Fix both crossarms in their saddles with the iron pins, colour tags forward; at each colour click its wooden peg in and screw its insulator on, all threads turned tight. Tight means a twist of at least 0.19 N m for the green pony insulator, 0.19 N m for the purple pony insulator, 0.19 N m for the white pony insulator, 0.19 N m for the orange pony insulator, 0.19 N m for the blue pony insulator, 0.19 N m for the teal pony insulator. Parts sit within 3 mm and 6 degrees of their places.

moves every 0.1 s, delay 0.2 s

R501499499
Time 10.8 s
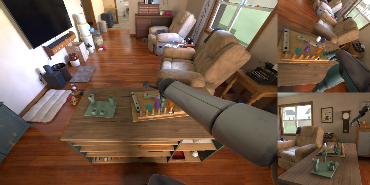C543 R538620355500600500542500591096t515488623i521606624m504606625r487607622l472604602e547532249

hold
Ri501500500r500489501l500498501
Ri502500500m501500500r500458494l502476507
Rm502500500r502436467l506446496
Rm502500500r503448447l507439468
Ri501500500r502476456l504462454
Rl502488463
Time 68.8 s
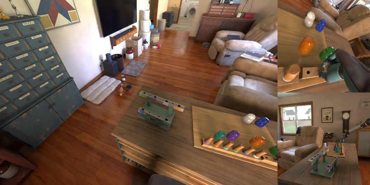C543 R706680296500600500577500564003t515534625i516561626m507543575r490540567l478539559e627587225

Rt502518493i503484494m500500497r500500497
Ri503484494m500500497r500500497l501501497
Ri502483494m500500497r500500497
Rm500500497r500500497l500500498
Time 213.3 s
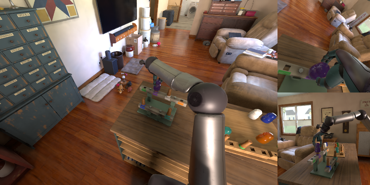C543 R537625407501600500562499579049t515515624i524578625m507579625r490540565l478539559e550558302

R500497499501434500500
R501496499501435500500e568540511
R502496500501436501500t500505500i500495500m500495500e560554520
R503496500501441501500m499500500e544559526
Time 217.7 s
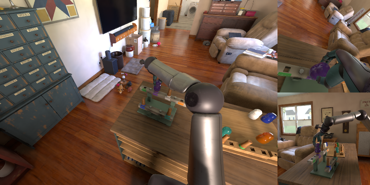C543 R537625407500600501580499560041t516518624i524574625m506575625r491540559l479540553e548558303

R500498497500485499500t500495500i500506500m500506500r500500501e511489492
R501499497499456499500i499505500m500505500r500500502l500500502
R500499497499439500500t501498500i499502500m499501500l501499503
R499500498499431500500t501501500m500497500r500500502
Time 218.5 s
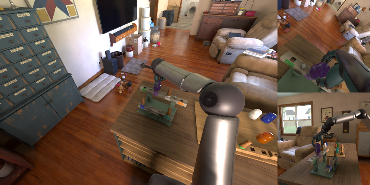C543 R537625407501600500534500594050t515514624i524579625m507579625r491540563l479539558e556555299

R500497499501435501500r500500502l500500501e566549517
R502496500501438501500t500505500i500495500m500495500r500501502
R502496500501444501500
R503498499501457501500t500505500i500495500m500495500
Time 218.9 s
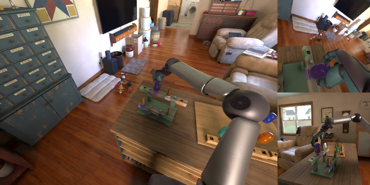C543 R536625407502600500461501592048t515515624i523579625m506578625r490540565l479539559e578562299

R502499499500473501500t499499500i500495500m500501500
Rt500516497i499493499m500492498r500500499l500500499
R501499499t501533491i499485497m499484495r500500497l501500497
Rt503546482i498479493m499478491
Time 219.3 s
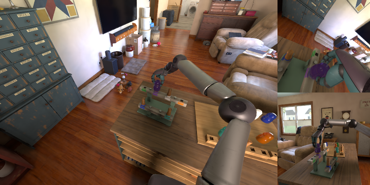C543 R537625407502600502424500565044t516516625i524574626m506576626r490540566l479539560e586577306

Rt503543484i498479494m499479492r500500497
Rt502541485i498479494m500478492r500500497l501500497
Rt502538486i498480495m500480493
R500498499t501535489i498482496m500482494r500500497
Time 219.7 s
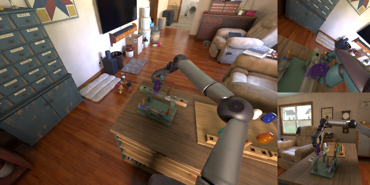C543 R537625407501600501423500564039t517519624i524573625m506574625r490540563l479539557e586578307

R500497499t501530491i498485497m499484495r500500497l500500498
Rt500527493i498486497m500486496l500500498
Rt500524494i498488497m500487496r500501497l500501498
Rt500521495i498489498m500489497
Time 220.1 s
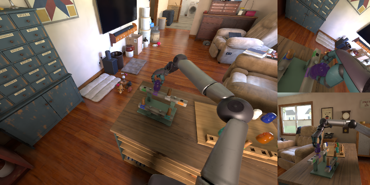C543 R537625407501600501423500564040t516519625i524573625m506574625r490540559l479539554e585578307

Rt500520495i498490498l500501499
Ri499490498r499501499l500501499
R501498499501503500500t500525494i499488497m500487496
R501498499501515501500t501529492i499486496m500485495r499501499l500501499
R501498499501530501500t501532491i498485496m500484495r500501499e498473483
R500498498500545501500t503532491r500502499
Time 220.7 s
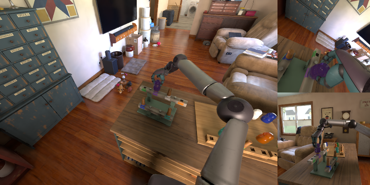C543 R537625407501600501423500564041t516518624i524573625m506575625r490541557l479541551e586578306

R500499498500555500500m499483495
R500499498501561501500t504531491e449447479
R501499498502563501500i498486497m499484495
R502499499502565501500t504530492
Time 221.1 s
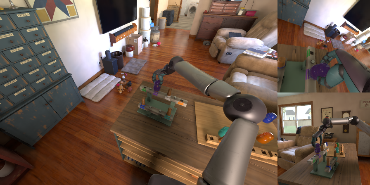C543 R536625407501600500456500590040t514519624i524573625m507575625r490543556l478541551e581566300

R503499499502569501500e431488505
R502499499502572501500t504528492i498486497
R502499499502574500500m499485495
R501498499501570500500t501516497i499492499m500492498
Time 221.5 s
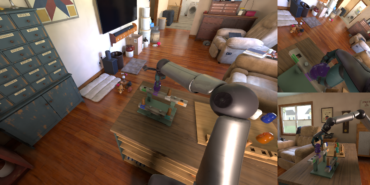C543 R537625407500600500527500596040t515519624i524573625m506575625r490543556l478541551e561554297

R501498498501562500500t499502500i500499500m500499500
R500498498501541500500t499498500i500502500m500502500
R500499497501508499500t500497500i500504500m500504500
R500499497500475499500t500497500i500504500m500504500e518480486
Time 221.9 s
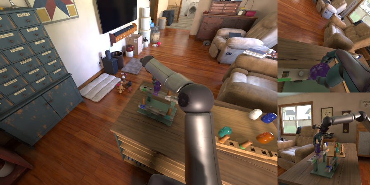C543 R537625407500600501588499548042t516517624i524573626m506575625r490543556l478541551e543563307

R501499497499450499500i500503500m500503500
R501499498499436499500m500501500
R499499498499429499500r500499501l500499501
R498499498500428500500r500499502l500499502e564488479
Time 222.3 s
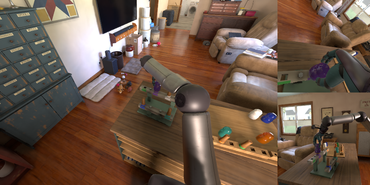C543 R538625407501600501583498556050t515514625i524577626m506579626r490543556l478541551e544561305

R498499498500430500500t500501500r500500503l501498502
R499498499501433500500r500499504l501499505
R500497499501434500500m500499500l500499503
R501496499501435501500t500504500i500496500m500496500r500498507l500500506e564552519
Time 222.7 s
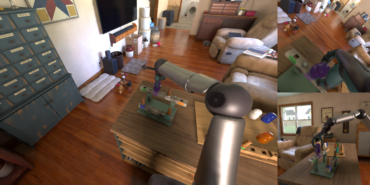C543 R537626407501600499519500598050t515513625i524578626m506579626r490542558l478540552e563555297

R502496500501440501500t500505500i500495500m500495500e549559525
R503496500501447502500t500505500i500495500m500495500
R502498499501473502500m500498499
R501498499501504502500t500521496i499490498m500491497r500500498l501500499
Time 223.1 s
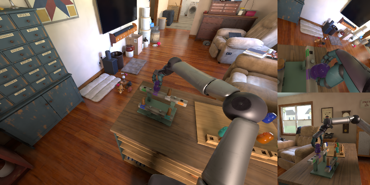C543 R536626407503600500449501586045t516516625i524575626m506576626r490540565l478539558e583568302

R500499498501534501500t502538488i498482495m500483494r500500497l501500497
R500499498501552501500t504545482i497478493m499479492
R500500498501560501500t505542484i497479494m499480493r500500497l501500497e451447478
R501499499501563501500t505541485i497478494m499479493r500500497
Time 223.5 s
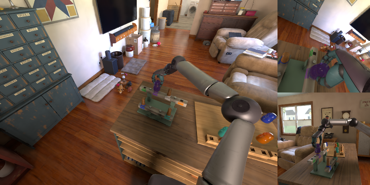C543 R537626407501600501440500580041t514518624i525573625m506574625r490540564l479539558e585572302

R501499499501564501500t505537487i497479494m500480493l500500498
R502499499502568501500t505533490i497482496m500482495r500500497l500500498
R502499499502571500500t504529492i497484497m500485496l500500498e433501514
R502499499502573500500t504525493i497486497m501487496r500501497l500501498
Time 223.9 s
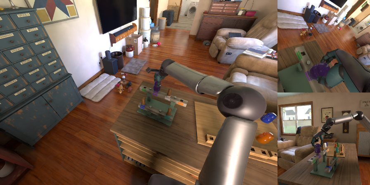C543 R536626407501600500505500600040t514519624i525573625m505574625r490540561l479540555e567556297

R501499499501571500500t502516497i498491498m501491498r500500499l500500499
R501499499501564499500t500504500i500498500m500498500r500500501l500500501
R500499498500548499500t499499500i501501500m499502500
R499499497500515499500t500498500i501504500m499504500
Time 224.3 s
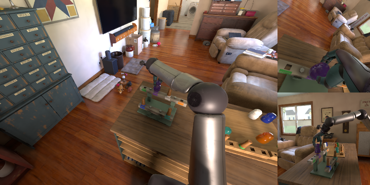C543 R537626407500600501575499566041t516518624i524574626m506574625r490541558l479540553e547558303

R499499497500483499500t501495500i500506500m500506500r500500501l500500501
R501499497499454499500t501497500m501505500r500500503l500500502e533466474
R501500497499438499500t501499500i499501500m501501500r500500504
R500500498499430499500t500502500m501498500r500500504
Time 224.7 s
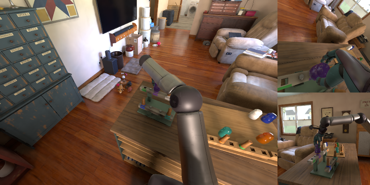C543 R537626407501600502591498541048t515515625i525577626m505578625r490540560l478540554e540565308

R499499497499428499500r500500503l500500502
R498499498500430500500e568502488
R499498498500433500500r500500502
R500498499501435500500l500500502
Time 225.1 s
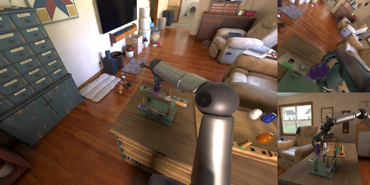C543 R537626407501600500541499591049t515514625i524579626m506579626r490540564l478540556e556554298

R501496500501435500500t500501500i500498500m500498500l501499502
R502496500501439501500t500505500i500494500m500494500
R503496500500444501500e534560527
R503498499500467502500t500500499i500494500m500494500e518539518
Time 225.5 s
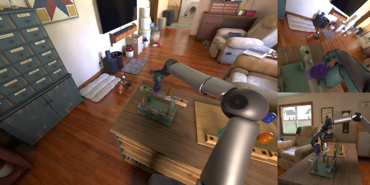C543 R536626407503600500468501595048t515515625i524578626m506578626r490540566l478539559e577562299

R502499499500498502500t499511498i499496499m500495498r500500499
R502499498501529501500t500528493i498488497m499488495r500500497l500501498
R501500498500549501500t503543485i497481494m499481492
R501500498501558501500t504543484i498480494m499479492r500500497l501500497
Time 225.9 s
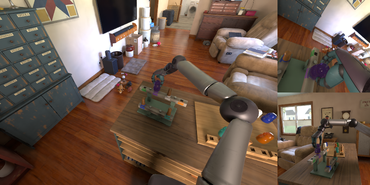C543 R536626407501600501431500573043t516516624i524573626m506574626r490540566l479539559e586575304

R501500499501562501500i498479494m500477492r500500497l501500498e440454484
R502500499501564501500t504539486m500478492l501500498
R502499500502567501500t504536488i497482495m499480493r500500497l500500498
R503499499502571501500t503532491i497484497m499483495r500500497l500500498
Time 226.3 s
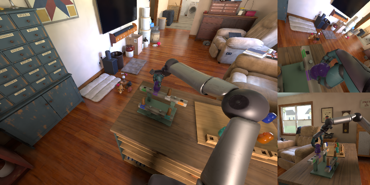C543 R536626407501600500483500599039t515519624i524572625m506575625r491540562l479539556e573559298

R502499499502573500500t503528493i498486497m499485496l500500498e436516522
R502499499502573500500t501520496i499490498m500489497
R502499498501566500500t500507499i500496499m500496499r500500501l500500501
R501499498501555500500t499500500i500501500m500501500
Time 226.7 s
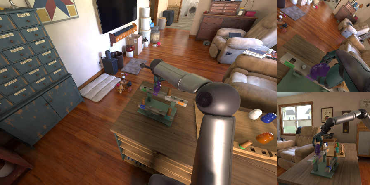C543 R537626407500600501557499582040t515519624i524573626m506575625r491540559l479540554e552555300

R500499497501536500500t500498500i500504500m500504500
Rt500497500i500506500m500505500
Rt501497500i499506500m500506500r500500502l500500502
Rt501498500i499502500m500502500l500499503
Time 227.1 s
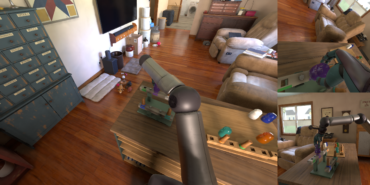C543 R537626407501600502595499530045t514516624i525574625m507576625r491540560l479540555e538568310

Rt501500500m500499500l500499504
Rt500501500r500500502l500500502
Rl500500502
R501500498500500500500t500501500r499500502
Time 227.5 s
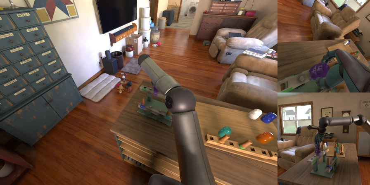C543 R537626407501600502597499525051t515514624i524579625m507580625r491540562l479539558e537570311

Rr499500502
hold
hold
R500499499500485500500r500501501
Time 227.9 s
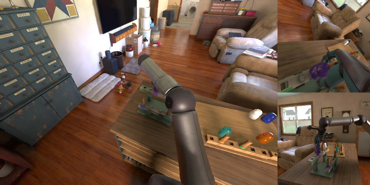C543 R537626407501600502597499525049t515515624i524578625m507579625r490539565l478539559e537570311

R500499499499469499500
R501498498499451499500e535458470
R501498497499438499500
R500499497500431500500
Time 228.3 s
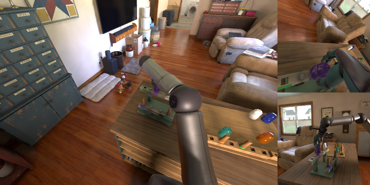C543 R537627407501600501590498543049t515515624i524578625m507579625r490540566l478539560e539566309

R499499497500428500500
R499499498500430500500e567498485
R500498499501432500500
R501497499501434500500
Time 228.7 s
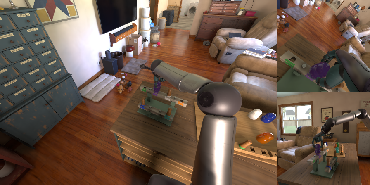C543 R537627407501600500535500594049t515515624i524578625m507579625r490540566l478539560e555555299

R502495500501435500500
R502495500501438501500t500505500i500495500m500495500e556557522
R502496500501444501500e538559527
R503498499501462501500t499501500i500495500m500495500e521543520
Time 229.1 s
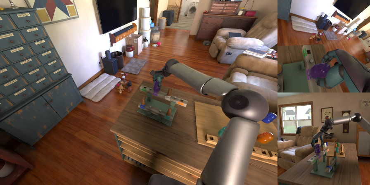C543 R536627407503600500462501593049t516515624i524578625m507579625r490540566l478539560e576561299

R503499499501493501500t499506499m500497499
R502499498500523501500t500524495i499490498m499489497r500500498l501501498
R501500498500546501500t502539487i498482495m499482493r500500497
R501500498500557501500t504544483i497478493m499478491l501501497
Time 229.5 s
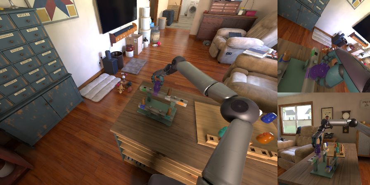C543 R536626407502600502433500574043t516517624i524574626m507575626r490540566l478539559e586575304

R501500499501562501500i497477493m499476491r500500497
R502500499501563501500t504540485i498479494m499478492r500500497l500500498e432463489
R503499499502566501500t504537487i498480495m500479493l500500498
R504499499502570501500t503533490i498483496m500482495r500500497l500500498
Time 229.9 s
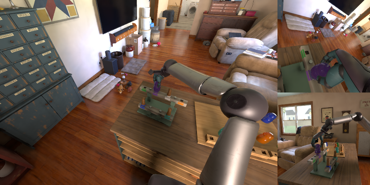C543 R536627407501600500488500599039t515520624i523573625m505575625r490540562l479540556e574559298

R504499499502573500500t502529492i498485497m500484496l500501498e436513520
R503499499502574500500t501523495i498488498m500487497e442530531
R502499498501568500500t500510498i499495499m500494499r500501500
R501499498501557500500t499500500i500501500m500501500r500500501l500499501
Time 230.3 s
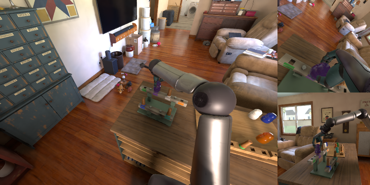C543 R537627407500600501562499579040t516519624i524573626m506575625r490540559l478540554e552555299

R501499497501528500500t500499500i500503500m500503500
R500499497500495499500t500497500i500505500m500505500
R501499497500463499500t500496500i500506500m500506500r500500502l500500502
R500499497499443499500i500503500m500502500l501499504e541462469
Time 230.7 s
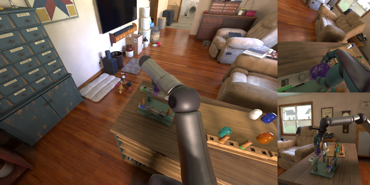C543 R537627407501600502594499534045t516516625i524575626m506577626r490540560l478540554e539567309

R500499497499432499500t499499500m500499500r500500502
R498499497499427499500t499501500r500500502
R498499498500428499500t499502500r500500502l500500502
R498498498501431500500t500502500r500500502e571510494
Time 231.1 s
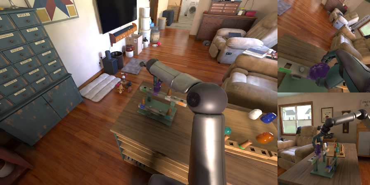C543 R537627407501600500558499582051t515513625i524579626m506580626r490540562l479539558e549557301

R499497499501434500500r500500502
R500496499501435501500r500500502
R501495500501437501500t500505500i500495500m500495500
R502495500501441501500
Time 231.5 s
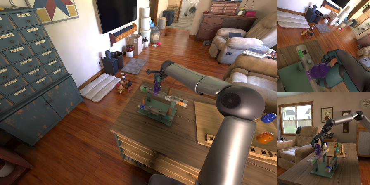C543 R536628407502600500484501599049t515515625i524579626m506579626r490540565l478539560e570557298

R502496500501455502500t500500499i500494500m500494500
R502497499501485502500t499503499i499498499m500498499
R501498499501517502500t500521496i499491498m500491497r500500498l500500498e498487491
R500499498501542501500t502538489i498484496m499484494r500500497l501500497
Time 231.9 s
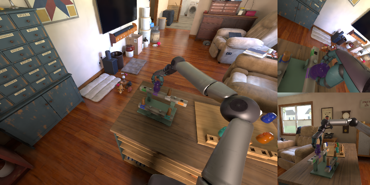C543 R536627407502600501431501572044t516515624i524574626m506575626r490540566l478539560e584573304

R500499498501555501500t505545483i498479494m499479492
R500499498501561501500t505543484i497479494r500500497l501501497
R501499499501563501500i497478494m500478492r500500497e432459487
R501499499502566501500t505540485i497479494l501501498
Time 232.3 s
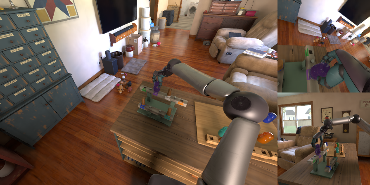C543 R536627407501600500468500595040t515519624i524573625m506575625r490540563l479539557e580565300

R501499499502569500500t505536488i498481495m500480493r500500497l500500498
R501498499502572500500t504532490i498483496m499483494l500500498e434509518
R501498499502574500500t503527493i499486497m499486496
R501498499501569500500t501513498i499493499m500493499
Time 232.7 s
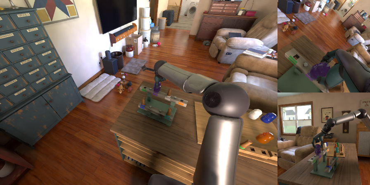C543 R537628407500600500540500592040t515519624i524573625m507575625r490540560l479540554e558554297

R500498499501561499500t499500500i499500500m501500500r500500501l500500501
R500498498500535499500t500498500i499503500m501502500
R499499497500502499500t500497500i500505500m500504500
R500499497500469499500t501496500i500506500m500505500r500500502l501500502
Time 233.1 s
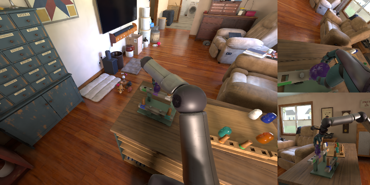C543 R537627407500600502592499539043t514517624i524574625m507576626r491540559l479540554e541563307

R501499497499446499500t501497500i500503500r500501503l500500503e538463471
R500499497499434499500t501500500i500500501m500500499r500500504l500500503
R499499497499428499500i500499500m500498500r499501503l500500503
R498499497500428499500t500502500r499500502
